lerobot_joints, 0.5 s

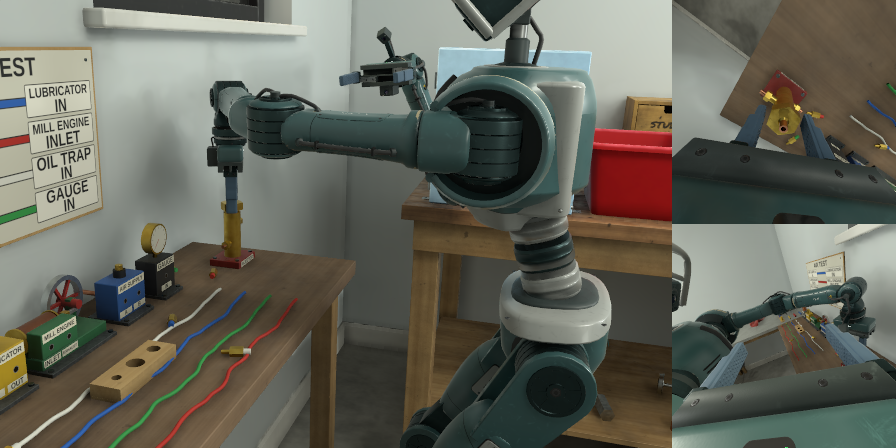R joints 24 43 24 128 -54 80 -16, 323 -201 366, 17 98 -7, 98 -17 -10, 110. L joints 90 0 -86 55 -92 94 -101, 550 -22 122, -1 -1 -100, -42 91 0, 49. Torso joints 384. Base. Camera -19 1129 438, 28 -92 -27, -95 -30 2
{"right_j1.pos": 24.0, "right_j2.pos": 42.5, "right_j3.pos": 23.8, "right_j4.pos": 127.7, "right_j5.pos": -53.8, "right_j6.pos": 79.9, "right_j7.pos": -15.6, "right_grip.pos": 100, "left_j1.pos": 90.2, "left_j2.pos": 0.3, "left_j3.pos": -85.6, "left_j4.pos": 54.6, "left_j5.pos": -91.9, "left_j6.pos": 93.6, "left_j7.pos": -101.2, "left_grip.pos": 45, "t1.pos": 384.1, "forward.pos": 0.0, "left.pos": 0.0, "turn_left.pos": 0.0}

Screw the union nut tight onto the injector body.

{"right_j1.pos": 24.0, "right_j2.pos": 42.5, "right_j3.pos": 23.8, "right_j4.pos": 127.7, "right_j5.pos": -53.8, "right_j6.pos": 79.9, "right_j7.pos": -15.6, "right_grip.pos": 100, "left_j1.pos": 90.1, "left_j2.pos": 0.2, "left_j3.pos": -85.4, "left_j4.pos": 54.5, "left_j5.pos": -92.1, "left_j6.pos": 93.8, "left_j7.pos": -39.6, "left_grip.pos": 45, "t1.pos": 384.1, "forward.pos": 0.0, "left.pos": 0.0, "turn_left.pos": 0.0}
